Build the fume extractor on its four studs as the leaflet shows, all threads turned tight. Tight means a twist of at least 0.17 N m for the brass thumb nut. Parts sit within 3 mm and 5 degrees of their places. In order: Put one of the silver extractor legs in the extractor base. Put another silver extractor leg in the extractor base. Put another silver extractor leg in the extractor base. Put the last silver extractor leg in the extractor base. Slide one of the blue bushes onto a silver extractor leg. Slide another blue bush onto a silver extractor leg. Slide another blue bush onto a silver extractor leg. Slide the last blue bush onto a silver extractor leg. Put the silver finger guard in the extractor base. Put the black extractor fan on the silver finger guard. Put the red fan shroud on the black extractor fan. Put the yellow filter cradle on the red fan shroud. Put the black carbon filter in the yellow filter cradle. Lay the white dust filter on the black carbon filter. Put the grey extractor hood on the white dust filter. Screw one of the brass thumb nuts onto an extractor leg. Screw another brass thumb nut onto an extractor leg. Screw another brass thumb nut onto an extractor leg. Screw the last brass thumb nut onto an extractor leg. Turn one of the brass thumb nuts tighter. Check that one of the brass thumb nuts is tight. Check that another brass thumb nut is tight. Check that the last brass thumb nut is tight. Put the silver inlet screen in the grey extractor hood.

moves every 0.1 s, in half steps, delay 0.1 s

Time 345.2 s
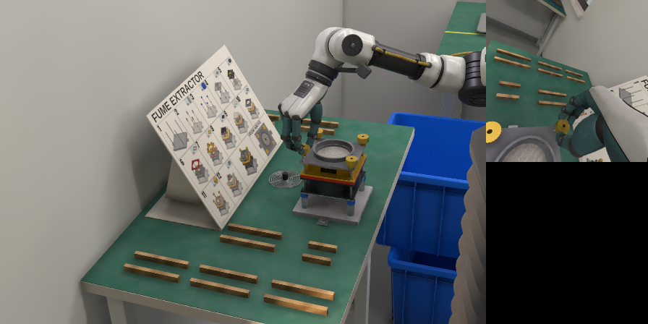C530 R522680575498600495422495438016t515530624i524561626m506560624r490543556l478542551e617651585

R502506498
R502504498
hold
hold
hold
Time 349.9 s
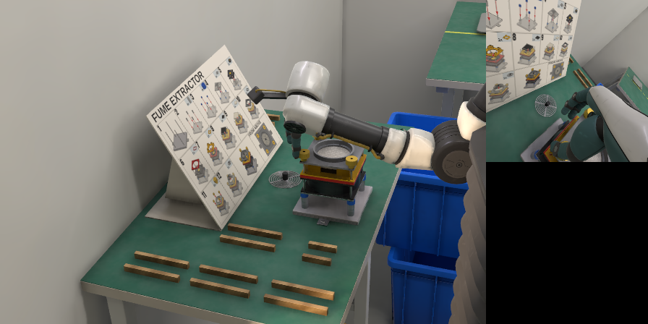C530 R519683585500600504491496600042t521517625i523574625m506574625r490540566l479539560e593665536

R526496510500486500500t494508499
R527498491500484500500t492504499
R525500479500484500500t493500500
R515500469500486500500t494496500
R506498462500486500500t497494501
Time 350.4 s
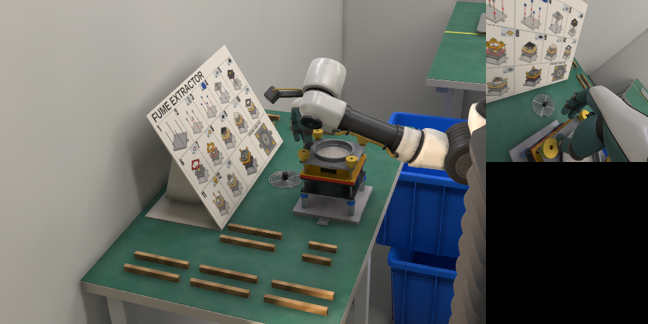C530 R524683583499600503480496598032t512528623i523574625m506574625r490540566l479539560e600668536

R493498463500486500500t500491501
R482498469500486500500t503490502
R475498482500486500500t506491502
R469496495500486502500t508495501
R471498509500486500500t506499500
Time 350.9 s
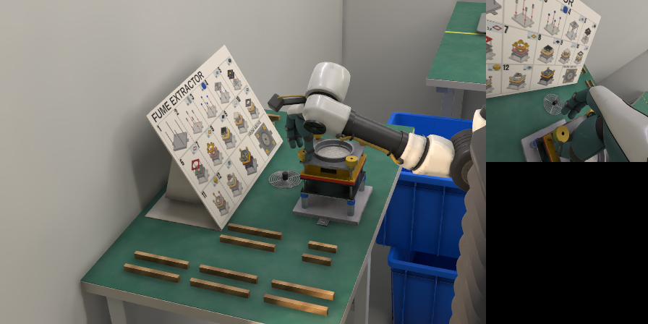C530 R520683578499600503467496594045t513514625i523574625m506574625r490540566l479539560e599668531

R477498520500486500500t504502500
R486496527500486500500t502503500
R497496529500486502500t500507500
R508496525500486502500t498509499
R519496517502486500500t495509499
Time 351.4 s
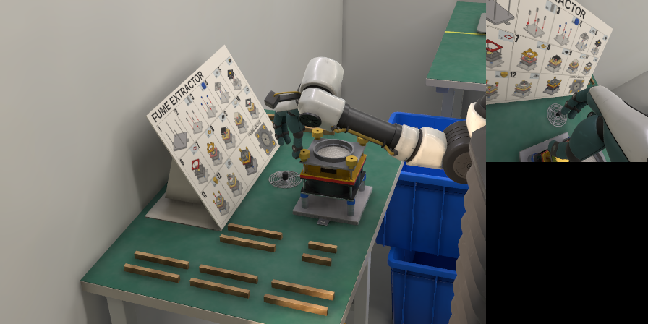C530 R516683584498600503454496589040t522519624i523574625m506574625r490540566l479539560e599667539

R527496501502486500500t492506499
R530498489500484500500t491501500
R526500475500484500500t492497500
R520500466500486500500t494493501
R508500462500486500500t497490501
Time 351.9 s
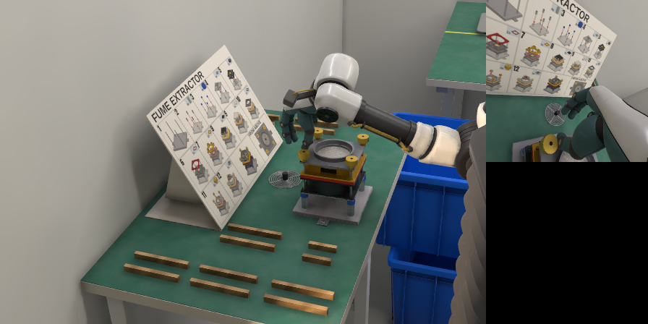C530 R521683582498600503444496583031t511529623i523574625m506574625r490540566l479539560e606669539

R495500462500486498500t501488502
R483500471500486500500t504490501
R473498482498486500500t507494501
R469498499498486500500t506498501
R470496511500486500500t506502500
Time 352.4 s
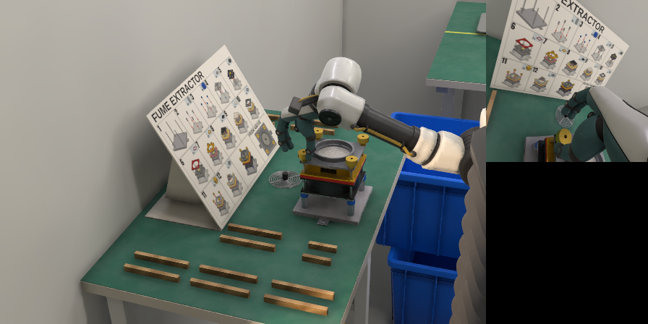C530 R517683576498600502434497575047t514513625i523574625m506574625r490540566l479539560e604669536

R477498520500486500500t504504500
R486496525500486500500t501508500
R498496525500486500500t498510500
R510496521502484502500t495510499
R515498514t492506499
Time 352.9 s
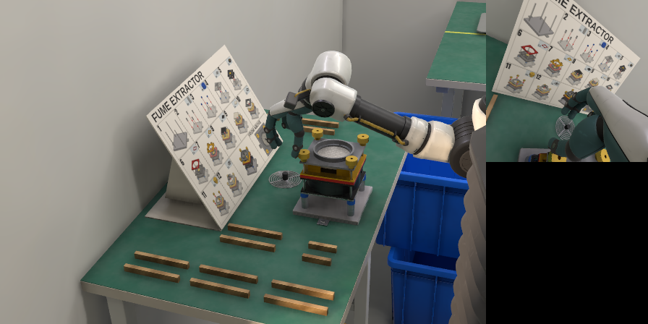C530 R514683582497600502425497566038t521521625i523574625m506574625r490540566l479539560e604668545

Rt492502499
R506498497500498500500t493499500
Rt498497500
Rt501497500
Rt502496500
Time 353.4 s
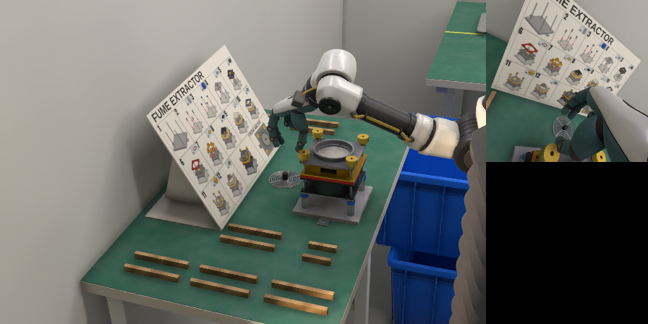C530 R515683583497600502424496564037t513522624i523574625m506574625r490540566l479539560e606668547

Rt503496501
R511498496500496500500t503496501
R523498492500490500500t504495501
R529498483500486500500
R528498473500486498500t502490501
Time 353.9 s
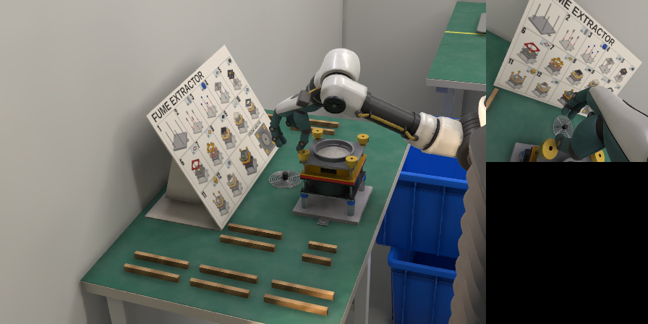C530 R518683582497600503420496560031t514528623i523574625m506574625r490540566l479539560e610669548

R520498464500486498500t503486502
R507498460500486500500t505484502
R491498463498486500500t508489501
R479498475500486500500t505497500
R472498491500486500500t499504500
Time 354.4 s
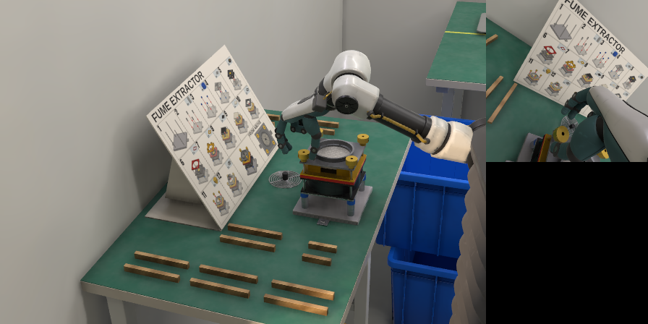C530 R518683575497600502413496549047t518512625i523574625m506574625r490540566l479539560e610670544

R470498501500486500500t497507500
R471496511500486500500
R477496518500486502500t497508499
R488496522500484502500t495509499
R500498524502484500500t493508499
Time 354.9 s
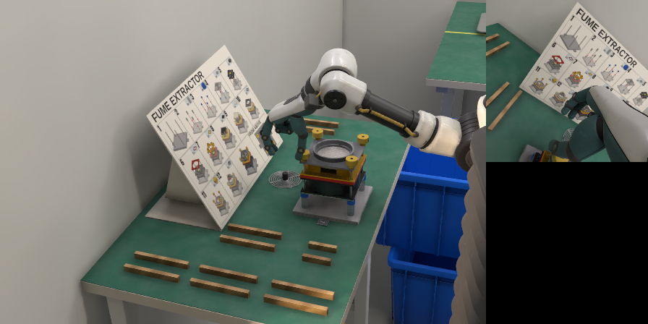C530 R512683577497600501407496538040t521519624i523574625m506574625r490540566l479539560e607667550

R516498520502484500500t491504499
R528498509500486500500t493500499
R533496494500486500500t496498500
R534498484500486500500t498496501
R524496475500484500500t500495501
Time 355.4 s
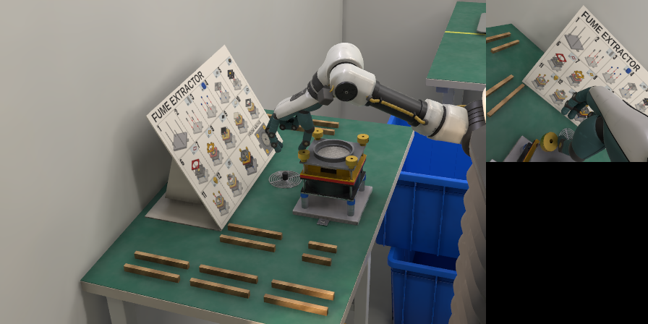C530 R518683579497600501403496525034t510526623i523574625m506574625r490540566l479539560e615666558

R517498469500484500500t503493501
R502498467500486500500t506493501
R489498470498486500500t508496501
R474496478500486500500t506499501
R467496487500486500500t506503500
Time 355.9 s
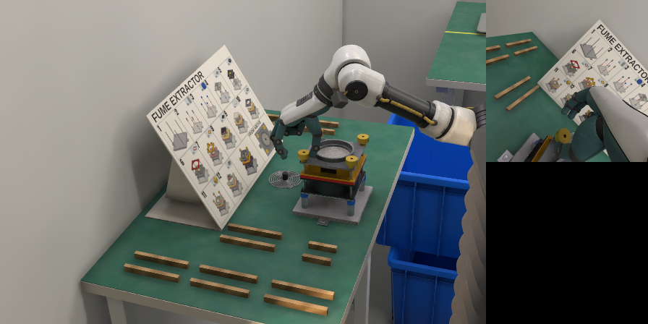C530 R517683572497600501401497511047t516513625i523574625m506574625r490540566l479539560e614667556

R467498498500486500500t503505500
R469496508500486502500t501508500
R479496518500486502500t497509499
R492498524500486500500t495508499
R508498523500486500500t492505499
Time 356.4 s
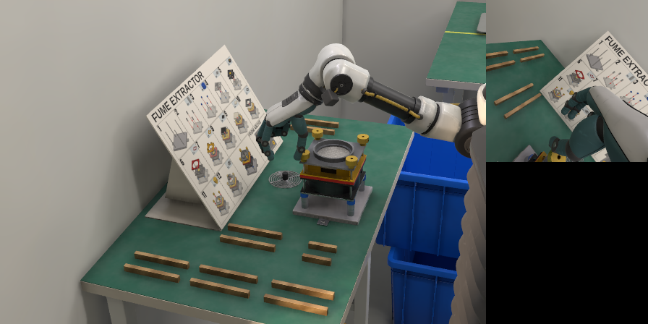C530 R511683574497600500400497500037t522522624i523574625m506574625r490540566l479539560e609665560

R520498519502484500500t492501500
R532498509502484500500t494498500
R536498498500486500500t496494501
R534500488500486500500t498490501
R528498477500486500500t501489502
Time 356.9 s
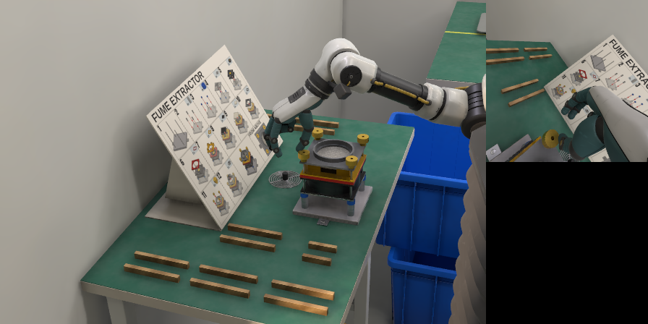C530 R517683577496600500401496487032t509527623i523574625m506574625r490540566l479539560e617662570

R517498469500486500500t505488502
R502498465498486500500t508492501
R487498470500486500500t508498501
R475498476500486498500t506502500
R469498487500486498500t503504500
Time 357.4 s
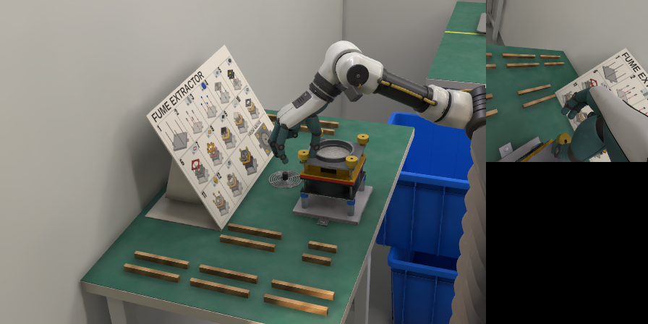C530 R517683570497600499403497474048t517511625i523574625m506574625r490540566l479539560e615663566

R467496498500486500500t501507500
R478498504500490500500t498507500
Rt494508499
Rt492507499
Rt493503499
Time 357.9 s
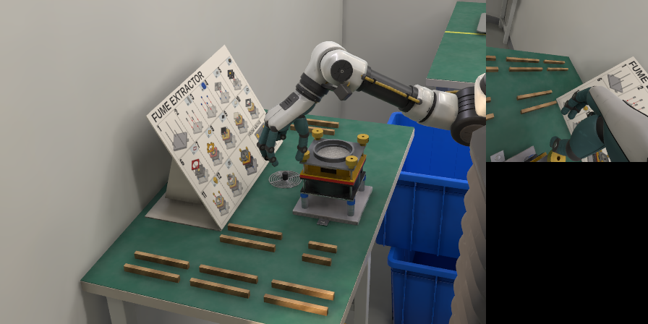C530 R512683570497600499406497467037t517522624i523574625m506574625r490540566l479539560e609662565

Rt495501500
Rt496499500
Rt497498500
R499498504500494500500t498497500
R496498513500490500500t498496500
R502498522500486502500t498495500
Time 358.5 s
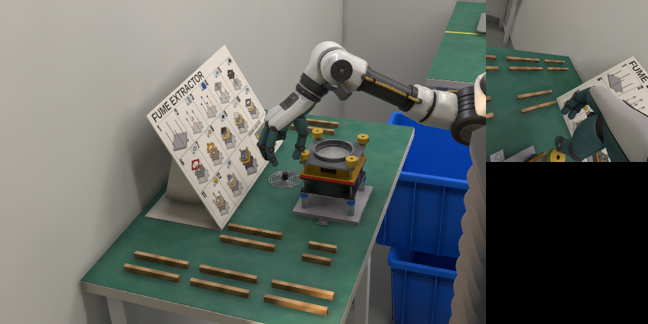C530 R512683570497600498406497465036t515524624i523574625m506574625r490540566l479539560e608661567

R512498524500486502500t498494501
R525498518500486500500t499494501
R534498510502486500500t500492501
R536498498500484500500t502490501
R534496486500484500500t504491501
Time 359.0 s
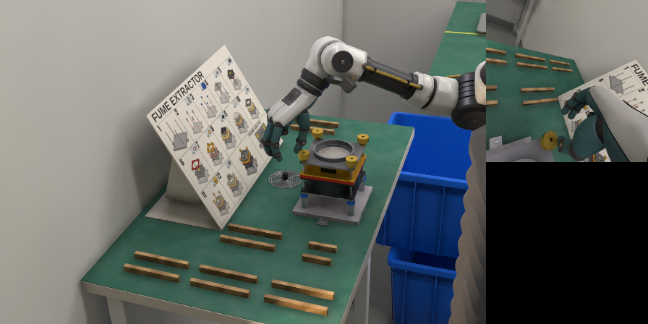C530 R516683575497600499411497454039t510520624i523574625m506574625r490540566l479539560e615657576

R522496476500486500500t505495501
R509496470500486500500t503500500
R494498468500486498500t501504500
R483498471500486500500
R475498476500486500500t499506499
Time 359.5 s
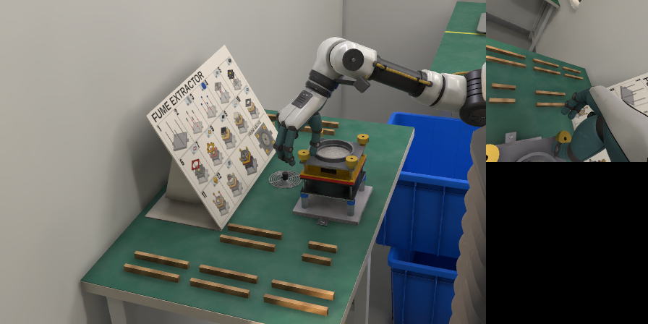C530 R520683569497600498418497443047t516512625i523574625m506574625r490540566l479539560e613659574

R471496485500486500500t499510499
R469496497500484500500t496513499
R473496511500484502500t493512499
R486498523500484500500t490508499
R501498528500484500500t493503499
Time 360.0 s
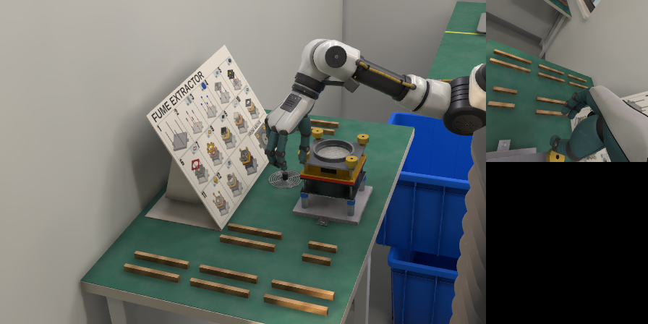C530 R514683568497600498426497433036t516524624i523574625m506574625r490540566l479539560e605658572

R517496525500486500500t496499500
R527496518500486500500t501496501
R532496507500486500500t503493501
R532496496500486500500t505493501
R530498485500486500500t507493501
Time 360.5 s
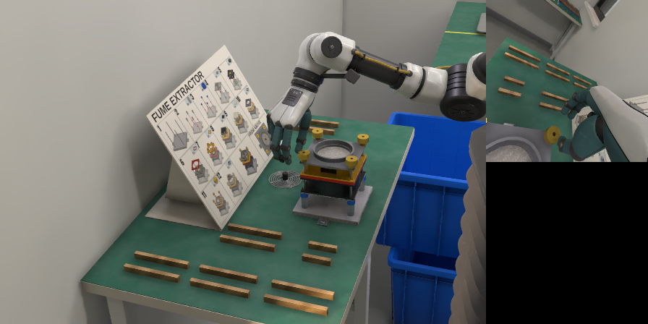C530 R518683573498600497436497423037t509523624i523574625m506574625r490540566l479539560e609654579

R524498473500486500500t509496501
R508496466500486500500t506500500
R495496462500486500500t504502500
R484496468500486500500t502504500
R476498478500486500500t499505500
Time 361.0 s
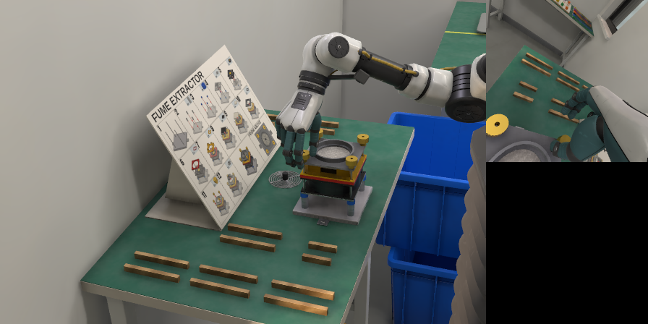C530 R521683566498600497447497415044t520515625i523574625m506574625r490540566l479539560e607656575

R474498490500486500500t497505500
R476498504500484500500t494504500
R485498517500484500500t492502500
R494498525500486500500t493499500
R506498532502486500500t493496500
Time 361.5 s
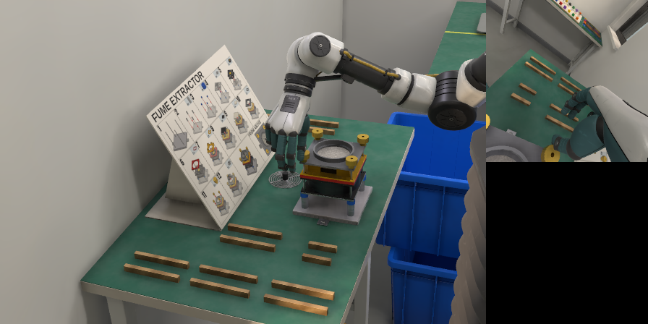C530 R516683566499600496458496410034t518526624i523574625m506574625r490540566l479539560e598655572

R518498533502486500500t495492500
R527498524500486500500t498490500
R533498514500486500500t501488501
R531498513504490499500t504491501
R521498515508496497500t506496501
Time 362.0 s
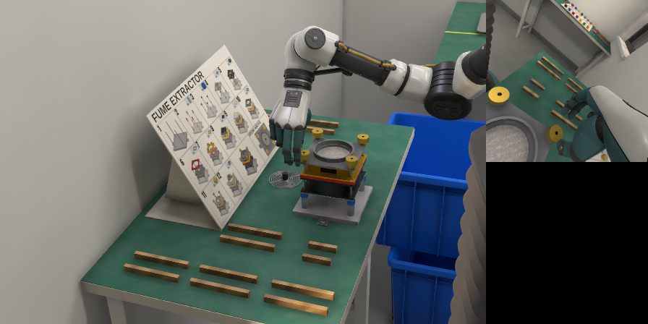C530 R521683572499600497469496405042t510517624i523574625m506574625r490540566l479539560e601652577

R510498510t504501500
Rt502504500
hold
hold
hold
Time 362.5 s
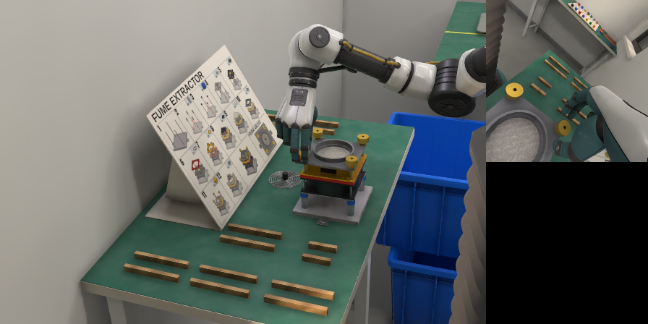C530 R523683574500600500470500405041t515519624i523574625m506574625r490540566l479539560e601652578

R502498500t500501500i500499500m500499500
Rt500504500i500498500m500498500l500500499
Ri500496500m500496500l501500500
R500498498t500504500i500496500m500495500l500500501
Rt500504500i500496500m500495500l500500501
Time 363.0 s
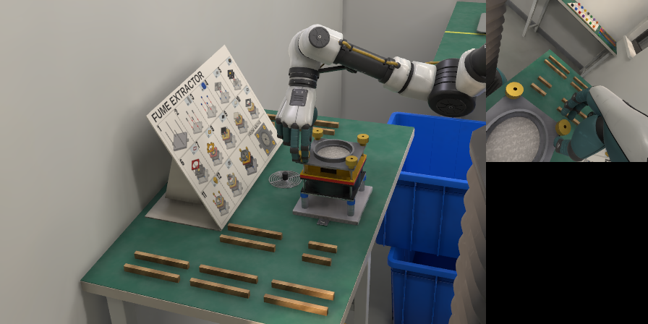C530 R523683575500600500470500405033t515522624i523571625m506571625r490540566l479539559e601652578

Rt500504500i500496500m500495500
Rt500504500i500496500m500495500
Rt500504500i500496500m500495500
Rt500504500i500495500m500495500
Rt500504500i500495500m500495500
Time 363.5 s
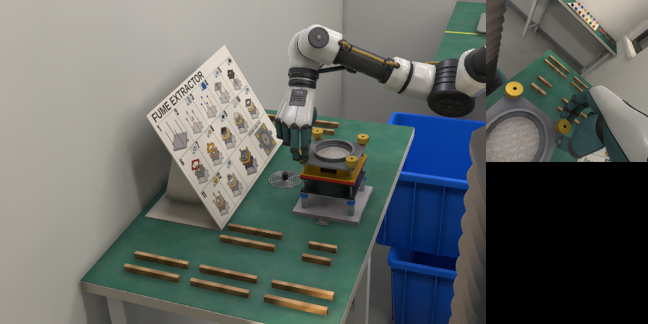C530 R523684575500600500470500405022t515527624i523565625m506563625r490540566l479539560e601652578

Rt500499500i500495500m500495500
Ri500495500m500501500
Rt500506499i500499500m500498499l500500499
Rt501512497i500498499m500496498r500501498l500500498
Rt501514497i499497498m500494498r500500497l501500497
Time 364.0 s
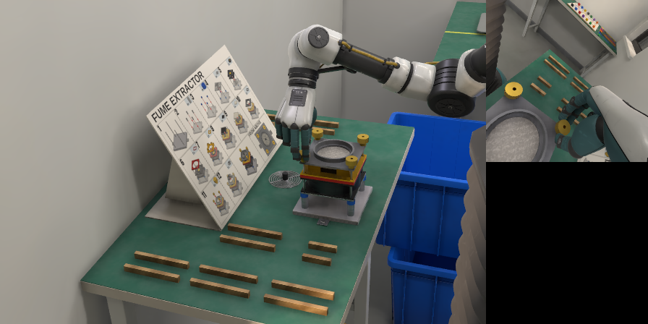C530 R523683575500600500470500405019t515528624i524562626m506562625r490540565l478539559e601652578

R502498498500506500500t501510497m500496498r500500497
R502498498502542500500i499495499m500495498r500500497l501501497
R502496498502584500500t501510498r500500497
R502496498500604502500t501511498m499494498r500500497l500500498
R501498496500608502500t501512497i499495498r500500497l500500498
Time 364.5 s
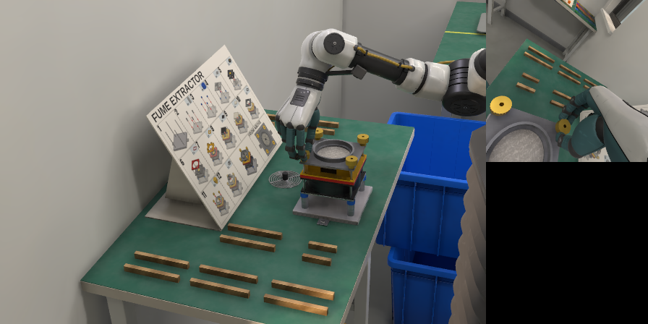C530 R523684575501600500429501429018t514529624i524561626m507562625r490540561l479540555e613654581

R499498496500608502500t502513497i499494498m499492497l500500498
R497498496500606500500r500501497l500501498
R498498498500604500500t503513497l500501498
R498496498502604500500
R498496500502604500500
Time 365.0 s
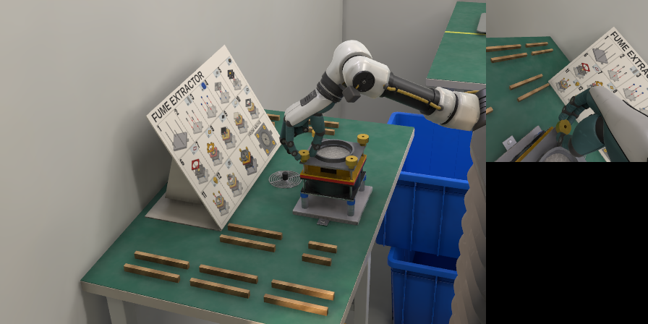C530 R522684575500600499401500515017t514529624i524560625m506562625r490541557l478541552e619667559

R498498500502604500500t503513496r499501499l500501499
R498498500502606498500
R498498500502608498500
R498498500502610498500t503514496r500502499
R500496500502610498500
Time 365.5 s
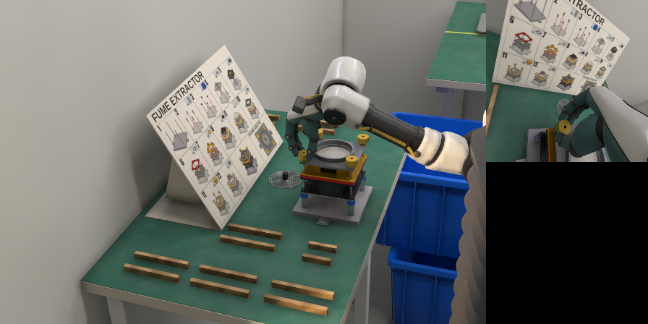C530 R522684575499600500454500589017t515529624i523560625m506561625r490542556l478542551e603669531

R500496498500610498500
R500496500500608500500
R500496498502578500500
R500496498502536498500
R502496498500510498500
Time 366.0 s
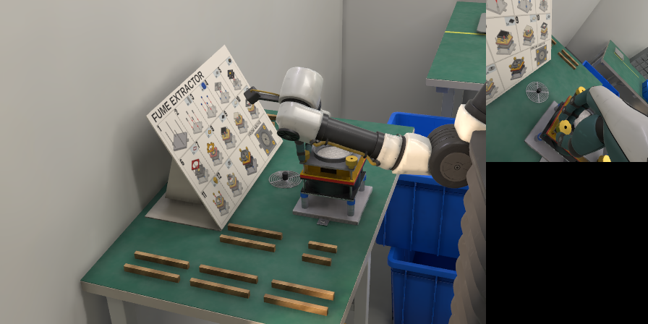C530 R522684575500600501526499596016t514529624i523559625m506562625r490543556l478542551e588663528

Rt503512497i499497499
Rt503513497
Rt502509498i500498499m500495498
Rt500502500i500499500m500499500
R502496498500498500500t500498500i500501500m500501500
R500496498500496500500t500496500i500503500m500503500
R502498498500484500500t500494500i500508500m500508500r500499501l500500501
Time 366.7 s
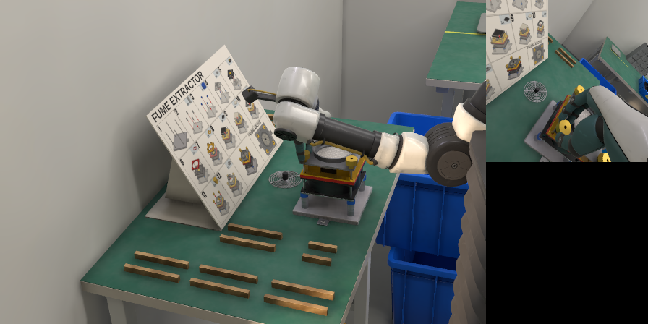C530 R522683575500600500526500597019t514528625i523561625m506563626r490543556l478542551e588663529

R502498498500452500500t500494500i500509500m500508500r500498504l501498503
R501498496500420500500t500498500l501498505
R503496495500404502500m500502500r500499506l500499503
R504496497500398502500t501501500l500500502
R502496498500396500500r500500502l500500502
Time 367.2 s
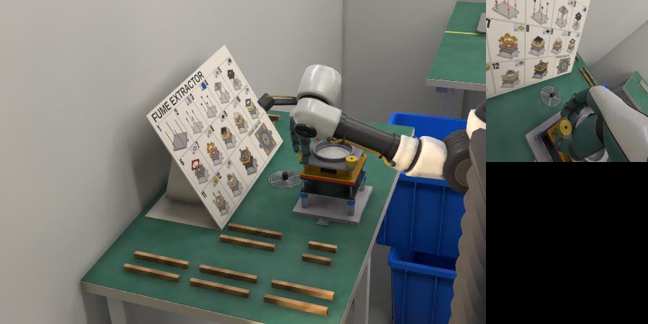C530 R522684575500600500469500595033t514523625i523570625m506571626r490541561l478540555e601669530

R502496498500396500500r500500502
R501496496500398500500r500500502
R501498496500396500500l500500502
R501498496500396500500r500500502
R502498498498396500500
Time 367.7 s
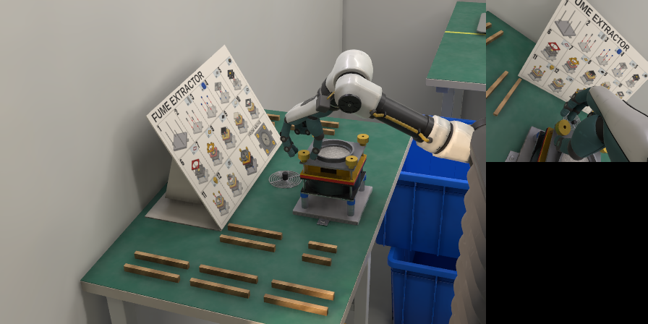C530 R522684575500600501405500532032t515523625i523570625m506571626r490541564l478540558e617668555

R502498498498398500500r500499501l501500501
R504498497498398498500
R502496498498398498500
R500496500498398498500l500499501
R500496502498398500500
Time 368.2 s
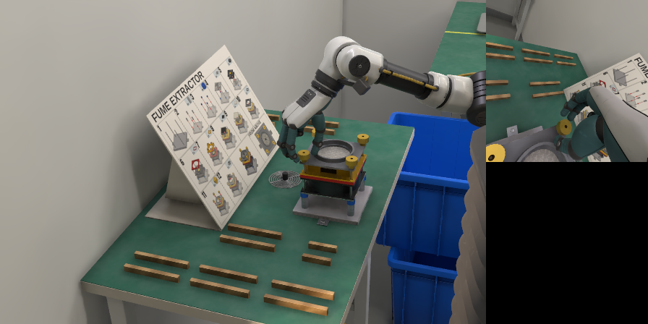C530 R523684574500600501417501444032t515523625i523570625m506571626r490540566l479540559e615655579

R500496502498398500500
R500496500498396500500
R500496498500408498500
R502494498500444498500
hold
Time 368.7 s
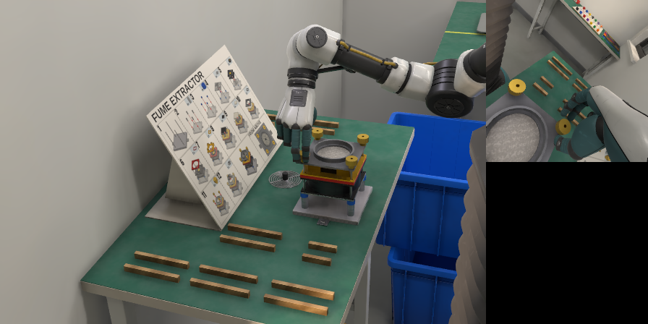C530 R522684575500600500487500401032t515523625i523570625m506571626r490540566l478539560e595651575

R504496499
Rt500505500i500496500m500494499
hold
Rt500505500i500496500m500494500
Rt500505500i500496500m500495500
